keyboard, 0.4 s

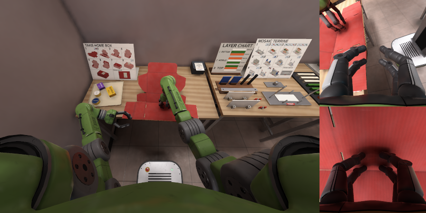R 50 710 462, 0 100 0, -100 0 0, 31, tips 19 -24 147, 18 23 147, -18 23 146, -18 -23 147. L -216 670 309, 81 58 0, -21 30 -93, 30, tips 19 23 147, 18 -23 147, -18 -23 146, -18 23 147. Base. Head 0 57. Camera 728, 0 84 54, 100 0 0

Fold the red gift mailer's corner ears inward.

R> z6 thumb -1 1 0 L> d10 f3 w18 i1 e4 x1
